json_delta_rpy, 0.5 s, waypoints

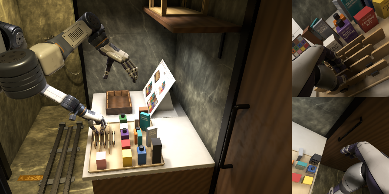R 587 91 447, 0 0 -100, 100 0 0, 96, tips 15 -12 123, 21 106 124, 4 106 125, -13 107 122, -28 104 102. L 423 254 48, 14 3 -99, -96 -22 -14, 9, tips 15 -35 124, 23 -59 125, 6 -59 125, -10 -40 66, -22 -39 60. Base. Camera 743 -685 772, -6 88 -47, 100 8 1

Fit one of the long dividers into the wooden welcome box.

{"left": {"position": {"x": 0.0, "y": -0.1, "z": -2.9}, "grip": 0.04, "thumb": {"thumb_x": 0.1, "thumb_y": -4.7, "thumb_z": 0.1}, "index": {"index_x": 0.0, "index_y": 4.0, "index_z": 0.0}, "middle": {"middle_x": 0.0, "middle_y": 3.9, "middle_z": 0.0}, "ring": {"ring_x": -0.1, "ring_y": -0.1, "ring_z": 0.4}, "little": {"little_x": 0.2, "little_y": 0.2, "little_z": 0.4}}}
